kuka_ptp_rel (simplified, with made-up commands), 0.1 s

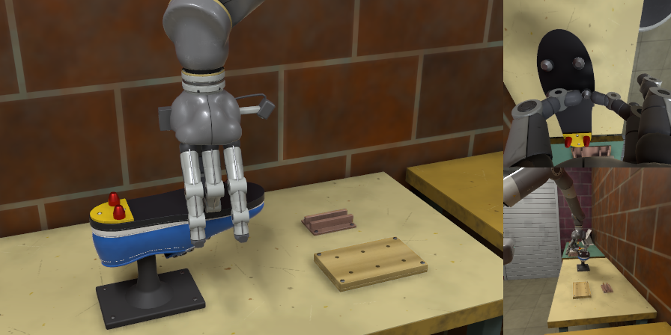R joints 3 47 38 93 -52 61 -120, 602 244 178, 0 0 -100, -89 46 0, 14, tips 0 -21 158, 30 96 176, 0 16 160, -30 95 176. Torso joints 826. Base. Camera -114 767 626, 70 -59 -41, -65 -76 -1

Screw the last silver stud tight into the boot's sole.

PTP_REL {A1 2.43, A2 1.60, A3 3.81, A4 0.05, A5 -4.17, A6 1.87, A7 -9.92}
GRIP(14.2)
SET_index({index_x 0.0, index_y 4.2, index_z -3.1})
SET_ring({ring_x 0.0, ring_y 4.3, ring_z -3.0})
